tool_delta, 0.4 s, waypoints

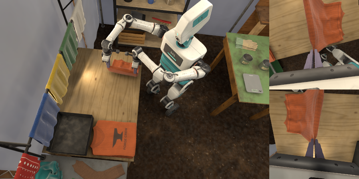R -154 1306 891, -1 100 -5, -22 -6 -97, 6. L 79 1308 839, 0 100 -6, 22 6 97, 6. Base. Camera 2304, 5 89 45, 100 -6 0

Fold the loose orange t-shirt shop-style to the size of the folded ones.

R502506454495499509498 L497481454505502508498 B500500500
